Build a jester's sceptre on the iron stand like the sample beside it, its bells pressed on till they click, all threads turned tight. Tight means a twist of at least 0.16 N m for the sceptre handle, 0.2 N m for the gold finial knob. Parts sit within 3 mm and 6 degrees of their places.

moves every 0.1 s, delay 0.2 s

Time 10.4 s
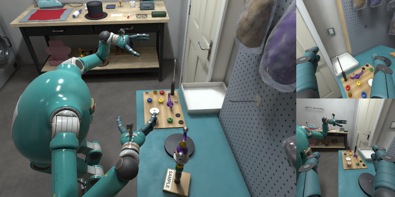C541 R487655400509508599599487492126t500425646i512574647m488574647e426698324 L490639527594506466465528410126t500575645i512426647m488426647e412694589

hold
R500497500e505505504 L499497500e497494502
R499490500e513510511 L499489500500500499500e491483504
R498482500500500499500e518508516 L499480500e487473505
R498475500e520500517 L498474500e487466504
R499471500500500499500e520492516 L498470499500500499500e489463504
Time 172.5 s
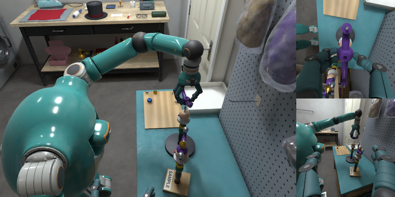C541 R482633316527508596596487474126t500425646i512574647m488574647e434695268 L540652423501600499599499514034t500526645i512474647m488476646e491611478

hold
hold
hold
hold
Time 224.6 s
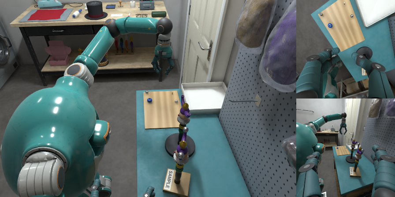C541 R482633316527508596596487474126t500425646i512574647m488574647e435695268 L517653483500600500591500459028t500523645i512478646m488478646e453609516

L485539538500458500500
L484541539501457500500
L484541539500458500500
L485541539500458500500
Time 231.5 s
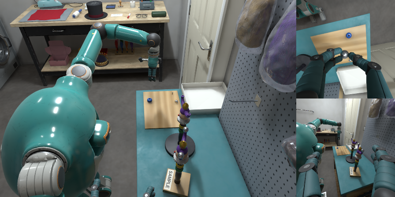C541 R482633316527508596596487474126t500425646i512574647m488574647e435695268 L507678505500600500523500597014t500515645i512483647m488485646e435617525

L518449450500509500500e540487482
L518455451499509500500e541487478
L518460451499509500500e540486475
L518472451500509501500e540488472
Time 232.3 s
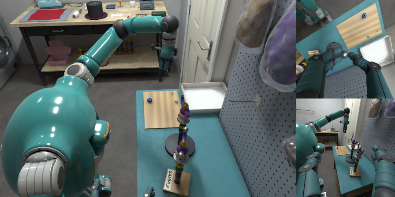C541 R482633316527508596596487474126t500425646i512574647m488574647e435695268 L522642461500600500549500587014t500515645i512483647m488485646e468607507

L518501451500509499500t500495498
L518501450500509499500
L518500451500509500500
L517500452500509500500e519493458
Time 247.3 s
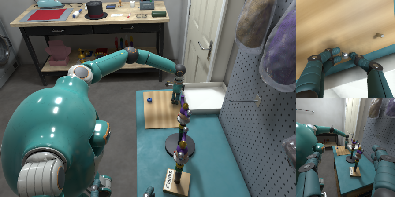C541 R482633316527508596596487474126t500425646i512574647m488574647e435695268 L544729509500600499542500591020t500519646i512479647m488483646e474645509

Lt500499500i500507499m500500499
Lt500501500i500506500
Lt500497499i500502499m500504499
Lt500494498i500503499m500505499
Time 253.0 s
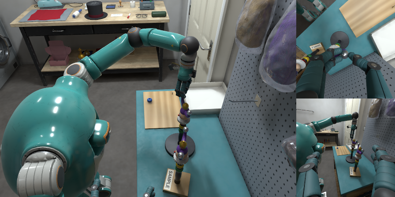C541 R482633316527508596596487474126t500425646i512574647m488574647e434695268 L539655439500600499558500581014t500515646i512483647m488485647e485610489

hold
hold
hold
hold
Lt500496498
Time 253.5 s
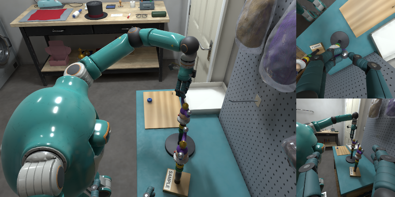C541 R482633316527508596596487474126t500425646i512574647m488574647e434695268 L539654439500600499558500581014t500515646i512483647m488485647e485610489

Lt500498499i500501499m500501499
Lt500501500i500499500m500499500
Lt500502500i500498500m500498500
Lt500503500i500497500m500497500
Lt500504500i500496500m500496500
Lt500503500
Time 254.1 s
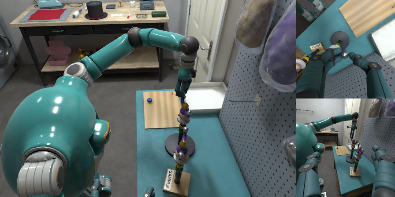C541 R482633316527508596596487474126t500425646i512574647m488574647e434695268 L539654439500600499558500581017t500517646i512482647m488484647e485610489

Li500501500
hold
L500497500
L500494500t500497500i500503500m500504500
L500494500t500495500i500506500m500506500
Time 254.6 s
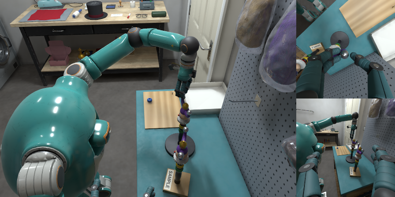C541 R482633316527508596596487474126t500425646i512574647m488574647e434695268 L539655439500600499558500581023t500520646i512480647m488481647e485610489

Lt500495500m500506500
Lt500495500i500506500m500507500
Lt500499499i500501499m500502499
Lt500496498i500503498m500504498
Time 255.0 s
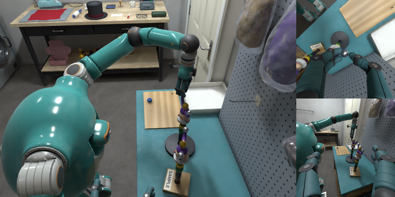C541 R482633316527508596596487474126t500425646i512574647m488574647e434695268 L539653439500600499558500581014t500516646i512485647m488485647e485609489

Lt500494497i500505497m500505497
Lt500496499i500503499m500503499
Li500504499
L500502500t500496499m500503499
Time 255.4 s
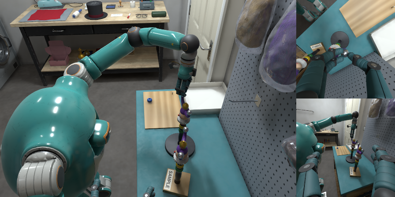C541 R482633316527508596596487474126t500425646i512574647m488574647e434695268 L539653439500600499558500581008t500513644i512487646m488489646e485609489

L500504500i500505498m500504498
L500507500t500495498
L500509500t500494497i500506498m500504498
L500511500501500501500t500493497m500505498
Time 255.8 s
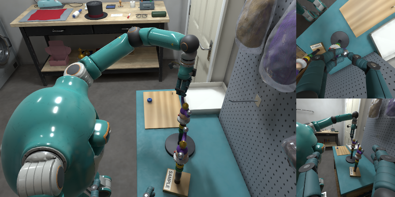C541 R482633316527508596596487474126t500425646i512574647m488574647e434695268 L539653439500600499558500581007t500513645i512487646m488489646e485609489

L500512500i500507498
L501512500
hold
hold
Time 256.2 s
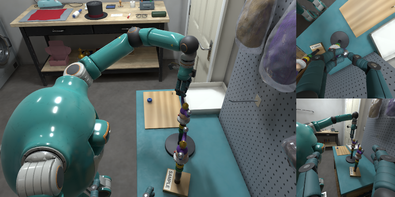C541 R482633316527508596596487474126t500425646i512574647m488574647e434695268 L539654439501600500558500582007t500513644i512487645m488490645e485610489

L500508500t500491497i500507498m500506498
L500505500t500489496i500509498m500508498
L501502500i500509497
L500499500t500489496i500510497m500508497
L500498500m500509496
L500498500
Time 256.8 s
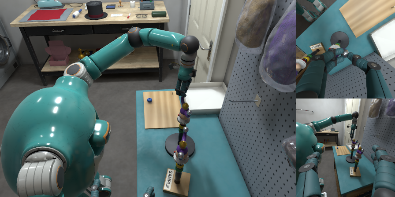C541 R482633316527508596596487474126t500425646i512574647m488574647e434695268 L539654439500600500558500581006t500512644i512487646m488490646e485610489

L500498500
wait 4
L500497500
hold
hold
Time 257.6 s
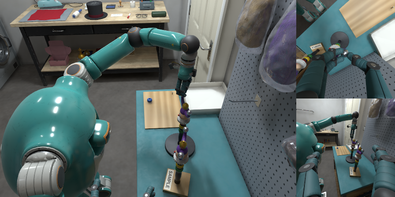C541 R482633316527508596596487474126t500425646i512574647m488574647e434695268 L539653439500600500558500581006t500511644i512487647m488489646e485610489

Lt500495498i500508497m500507497
hold
Lt500496498i500506497m500505497
Lt500498499i500502499m500502499
Lt500501500i500498500m500496501
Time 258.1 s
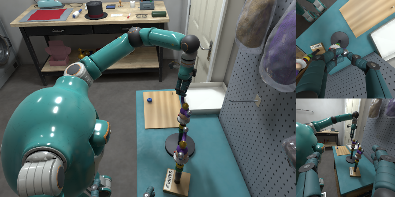C541 R482632316527508596596487474126t500425646i512574647m488574647e434695268 L539652439500600500558500581005t500511644i512487647m488491646e485609489

Lt500504501i500496501m500493502
Lt500505501i500494501m500493502
Lt500506501i500494501m500493501
Lt500512501i500489500m500487501
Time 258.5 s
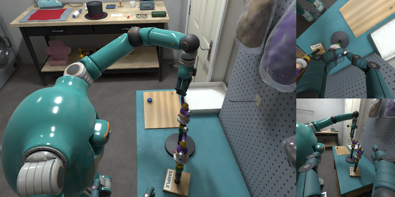C541 R482633316527508596596487474126t500425646i512574647m488574647e434695268 L539652439500600500558500581007t500512644i512486646m488489646e485609488

Lt500511501
Lt500509501
hold
hold
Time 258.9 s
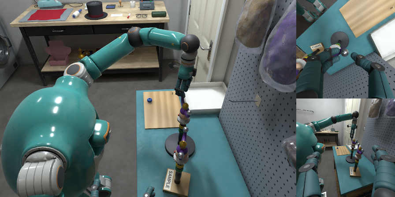C541 R482633316527508596596487474126t500425646i512574647m488574647e434695268 L539652439500600500558500581029t500523645i512476646m488477647e485609488

Lt500501500
Lt500501500
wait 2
L500497500
L500493500
L500485500
L499480502499500499500
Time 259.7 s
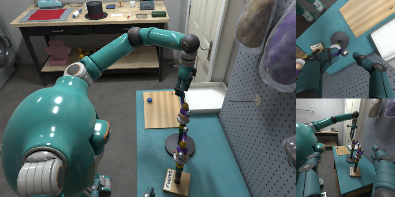C541 R482633316527508596596487474126t500425646i512574647m488574647e434695268 L539652439500600500558500581035t500526646i512474646m488475647e485609488

L497479506498499497500
L495483514497497494500
L491489524494494489500
L487494531491492485500
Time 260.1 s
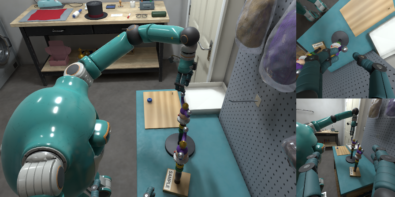C541 R482633316527508596596487474126t500425646i512574647m488574647e434695268 L539644440502600499557500582035t500526646i512474646m488475647e483606489

L485496533491492484500
L487497530492493486500
L491498521494495490500
L495499513496497494500
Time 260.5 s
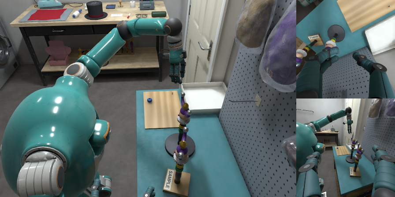C541 R482633316527508596596487474126t500425646i512574647m488574647e434695268 L534641452522597489549499587035t500526646i512474646m488475647e468607506

L498499506498499497500
hold
hold
hold
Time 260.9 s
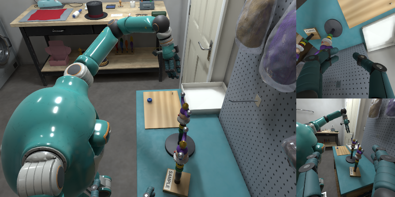C541 R482633316527508596596487474126t500425646i512574647m488574647e434695268 L532640458534593484544500590035t500526646i512474646m488475647e458609514

hold
hold
L500501500
hold
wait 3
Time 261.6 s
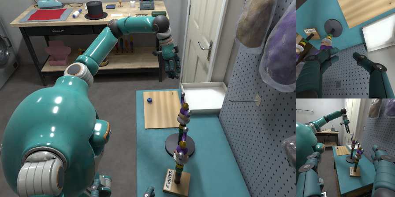C541 R482633316527508596596487474126t500425646i512574647m488574647e434695268 L532640458533593484544500590035t500526646i512474646m488475647e458609514

hold
hold
hold
hold
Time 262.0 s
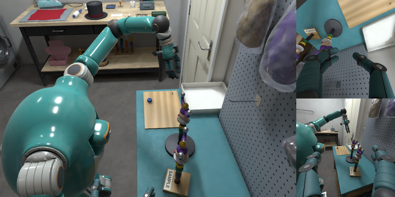C541 R482633316527508596596487474126t500425646i512574647m488574647e434695268 L532640458533593484544500590035t500526646i512474646m488475647e458609514

hold
hold
hold
hold
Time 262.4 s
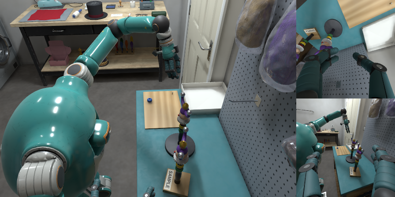C541 R482633316527508596596487474126t500425646i512574647m488574647e434695268 L532640458533593484544500590035t500526646i512474646m488475647e458609514

done
